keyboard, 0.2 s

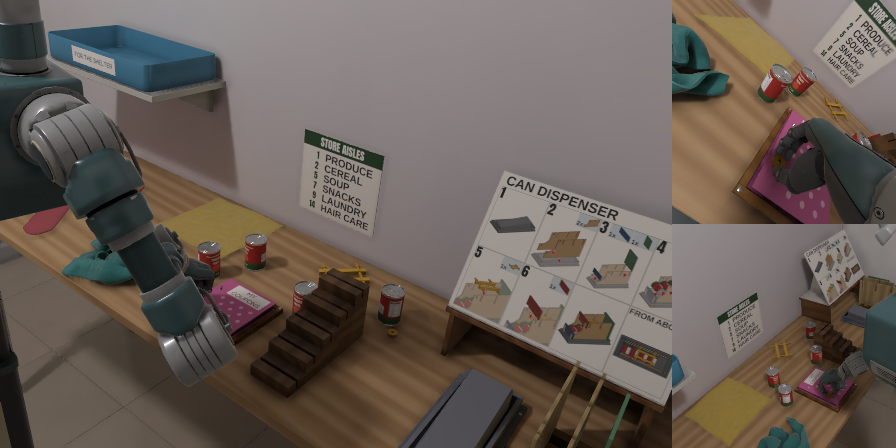R -257 810 1088, -1 100 0, 51 0 86, 14, tips 15 34 124, 24 63 125, 6 63 125, -10 42 59, -22 41 53. Base. Camera 861, 5 47 88, 100 -10 0

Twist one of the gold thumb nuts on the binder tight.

> a1 w1 e23 x14 thumb 0 -4 1 index 0 2 1 middle 0 2 1 ring 0 -1 1 little 1 0 1
